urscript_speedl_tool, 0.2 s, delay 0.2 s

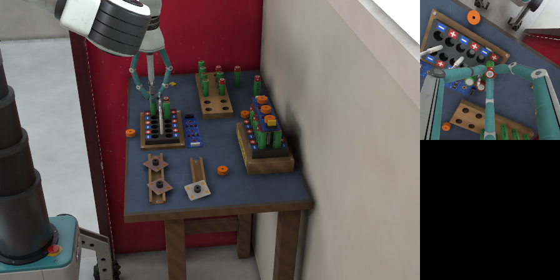R -160 730 1339, 0 100 0, -11 0 99, 14, tips 0 -13 199, 11 7 199, -12 7 199. Camera 804, 0 55 84, 100 1 0

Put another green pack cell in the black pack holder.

speedl(in_tool([0.000, 0.001, 0.003, 0.00, 0.00, 0.00]), a=5)
rq_move(246)
set_thumb([0.000, -0.025, 0.008])
set_index([0.029, 0.013, 0.014])
set_middle([-0.032, 0.023, 0.016])
